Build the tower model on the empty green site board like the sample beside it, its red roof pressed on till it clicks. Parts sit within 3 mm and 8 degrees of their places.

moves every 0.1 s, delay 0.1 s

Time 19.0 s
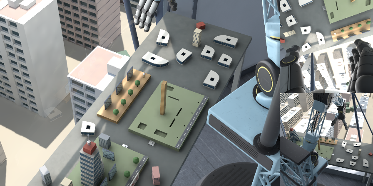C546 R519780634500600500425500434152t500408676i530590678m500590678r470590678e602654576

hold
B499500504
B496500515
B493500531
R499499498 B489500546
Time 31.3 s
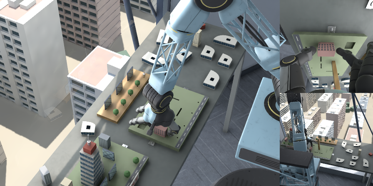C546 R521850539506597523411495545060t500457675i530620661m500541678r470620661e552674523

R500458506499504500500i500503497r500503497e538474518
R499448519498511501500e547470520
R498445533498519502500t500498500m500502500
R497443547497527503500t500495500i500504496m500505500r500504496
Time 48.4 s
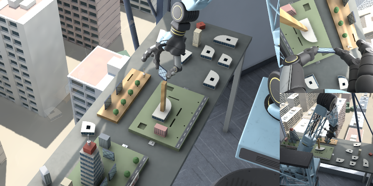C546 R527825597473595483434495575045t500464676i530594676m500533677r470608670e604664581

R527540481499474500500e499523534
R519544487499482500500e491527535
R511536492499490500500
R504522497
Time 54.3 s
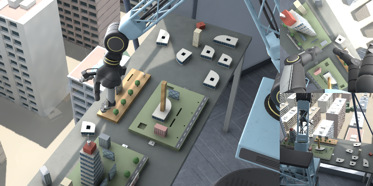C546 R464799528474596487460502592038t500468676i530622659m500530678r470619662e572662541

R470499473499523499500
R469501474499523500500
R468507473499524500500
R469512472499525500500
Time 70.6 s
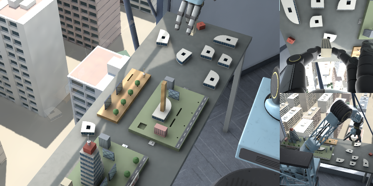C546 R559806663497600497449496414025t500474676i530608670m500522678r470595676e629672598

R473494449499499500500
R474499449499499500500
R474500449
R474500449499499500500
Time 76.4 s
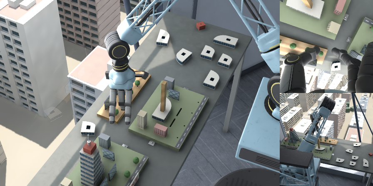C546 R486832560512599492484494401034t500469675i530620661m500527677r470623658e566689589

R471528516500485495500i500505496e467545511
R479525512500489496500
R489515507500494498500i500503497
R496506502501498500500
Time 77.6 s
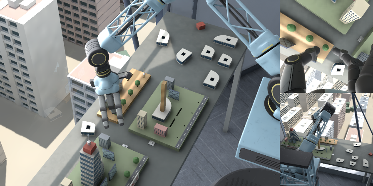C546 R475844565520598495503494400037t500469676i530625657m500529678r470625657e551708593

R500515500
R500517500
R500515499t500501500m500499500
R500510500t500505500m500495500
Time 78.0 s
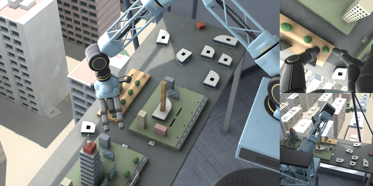C546 R475850566520598495503494400037t500469676i530625657m500529678r470625657e549711593

R500505500t500508500m500492500
Rt500511500m500489500
Rt500505500m500497500
Rt500503499i500497503m500495498r500497503
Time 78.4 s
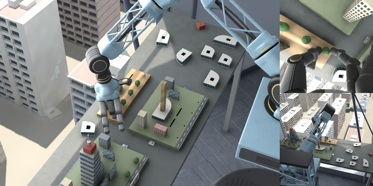C546 R475852565520598495503494400021t500477676i530625657m500521678r470625657e548713594

Rt500502499i500493506m500494498r500493506
Rt500503499i500493506m500493498r500493506
R500496500t500504499i500493506r500492506
R501489500i500493506m500495499r500492506
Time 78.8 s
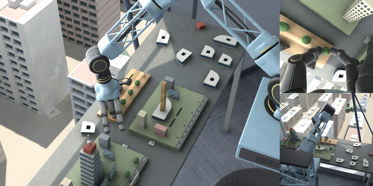C546 R475852565520598495503494400020t500477676i530619662m500520678r470618662e548713594

R505473498r500493505
R512459494i500498501r500493505
R525448487e530459495
R537447481i500499500
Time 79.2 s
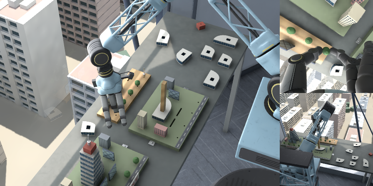C546 R478840564520598495503494400019t500477676i530613667m500520678r470610669e553706592

R546452478i500496503r500498501
R549461476i500494504
R550477475
R551491475i500498501r500498501
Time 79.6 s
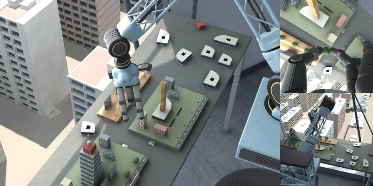C546 R496822555519598496503495400019t500477676i530609669m500520678r470607670e568686588

R551505475i500498501e521482493
R550515475
R550531475
R549544475
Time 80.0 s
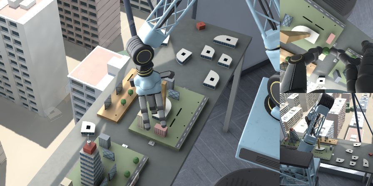C546 R517825545520598496503495400019t500477676i530606671m500520678r470606671e578677583

R548550476
R543546479
R531532485
R518518492
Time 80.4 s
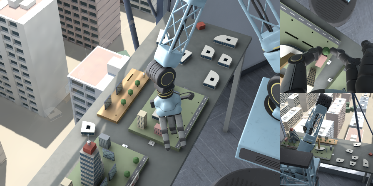C546 R535844536520598495503494400019t500477676i530606671m500520678r470605671e571679580

R507507497
hold
hold
R500500500
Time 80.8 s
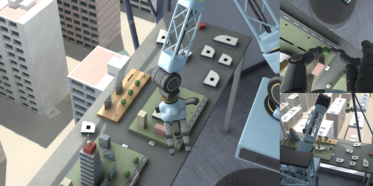C546 R538847534520598495503494400019t500477676i530606671m500520678r470605671e567681579

hold
R500500500498500500500
R500500501
R500502502497500500500
R500503501
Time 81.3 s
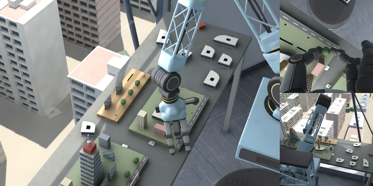C546 R538847535520598493503492400019t500477676i530606671m500520678r470605671e568681581

R500505500
R500505500
R500504500
R500502501
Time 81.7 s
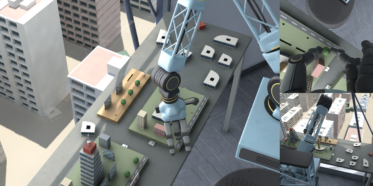C546 R538849535520598492503491400019t500477676i530606671m500520678r470605671e567683582

R501501500
hold
hold
hold
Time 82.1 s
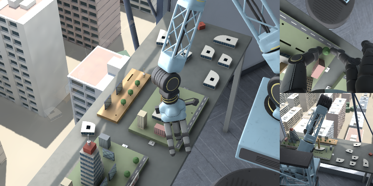C546 R538850535520598492503491400019t500477676i530606671m500520678r470605671e567683582

R500502500
R500504500
R500504500
R500503500t500502499i500499500m500496498
R500502500t500501500m500498500
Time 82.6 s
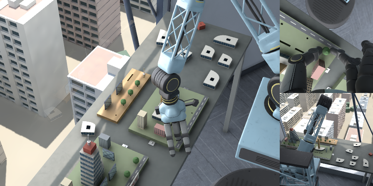C546 R538851535520598492503491400019t500477676i530606671m500520678r470605671e566684582

Rt500499500i500501500m500501500
Ri500501500
Rt500499500m500501500
Rt500499500m500501500
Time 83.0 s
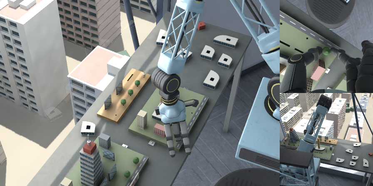C546 R538852535520598492503491400022t500476676i530607670m500521678r470605671e565685582

Rt500497500m500503500
Rt500494500i500506496m500506500r500506496
Rt500495500i500512492r500512492
Ri500514490r500515490
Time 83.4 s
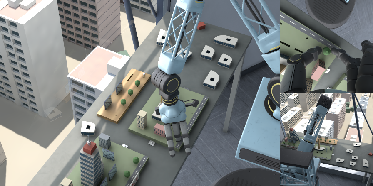C546 R538852535520598492503491400027t500473676i530607670m500524678r470606670e565685582

Ri500511491r500512491
Ri500506495r500508494
Ri500505496
Rr500502498
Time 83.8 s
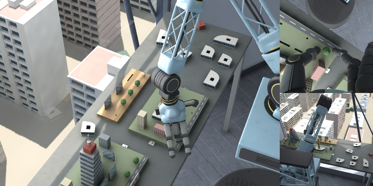C546 R538852535520598492503491400034t500470676i530620662m500528678r470622659e565685582

Ri500503497r500502498
Ri500503497
hold
Ri500504496
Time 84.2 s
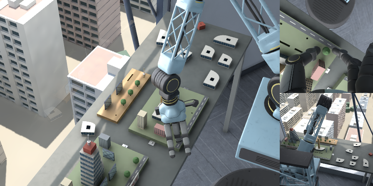C546 R538852535520598492503491400034t500470676i530622660m500528678r470622659e565685582

hold
hold
hold
hold
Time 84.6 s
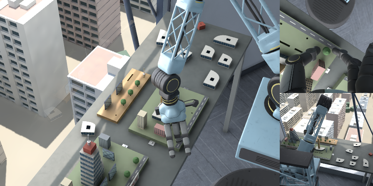C546 R538852535520598492503491400034t500470676i530622660m500528678r470623659e565685582

hold
hold
R500495500
R500488500
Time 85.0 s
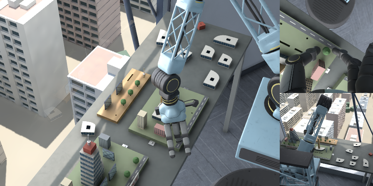C546 R538852535520598492503491400034t500470676i530622660m500528678r470623659e565685582

R500472500e524485503
R499457500e536476501
R497446503e544471496
R492443506e545471493
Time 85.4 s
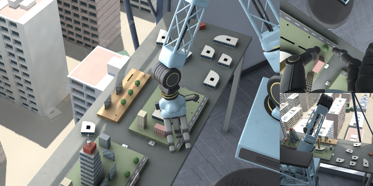C546 R538841535520598492503491400034t500470676i530622660m500528678r470623659e574678582

R480443516
R468446526t500499500m500501500
R460458534500500499500t500498500m500502500
R456472536
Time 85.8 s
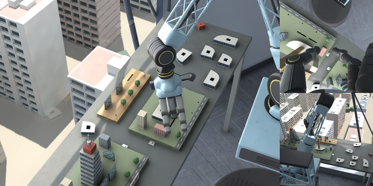C546 R529816542520598492504491400035t500470676i530622660m500528678r470623659e592668581

R454487537501500499500
R454499537
R455515538
R455529538e465538525
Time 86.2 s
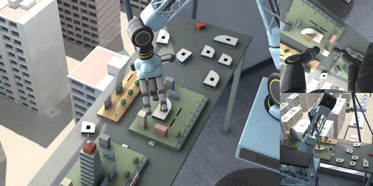C546 R513811555521598492504491400038t500469676i530622660m500529678r470623659e587673586

R454544538502500501500e460546526
R454554536
R457557535502500501500
R461553533502500501500
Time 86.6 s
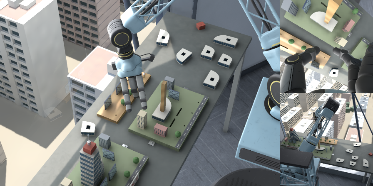C546 R495826570521598493503492400038t500468676i530622660m500530678r470623659e572691596

R472538524
R483523513
R493509505
R498503502
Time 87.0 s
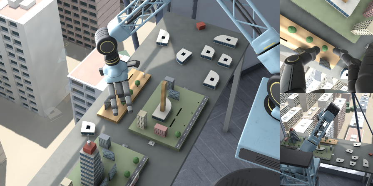C546 R483842580521598494503493400038t500468676i530622660m500530678r470623659e560707600

hold
hold
R500500500501500500500
R500501499
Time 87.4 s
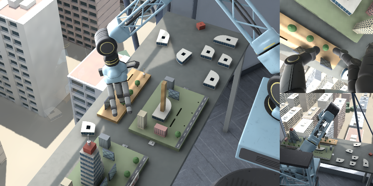C546 R482843580520598494503494400038t500468676i530622660m500530678r470623659e560707600

R500504499
R501507500
R500512500
R500516500
